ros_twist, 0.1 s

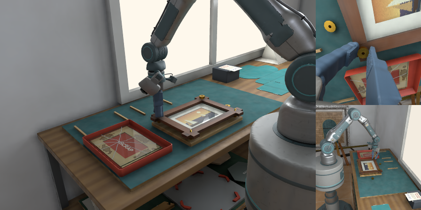R 496 242 74, -9 3 -100, -94 32 9, 23. Base. Camera -416 672 557, 83 -39 -40, -45 -89 -6

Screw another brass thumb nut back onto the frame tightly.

twist: {linear: {x: 0.004, y: 0.010, z: -0.003}, angular: {x: 0.00, y: 0.01, z: -1.09}}
gripper: {position: 0.016}
cmd_vel: {linear: {x: 0.000, y: 0.000}, angular: {z: 0.00}}
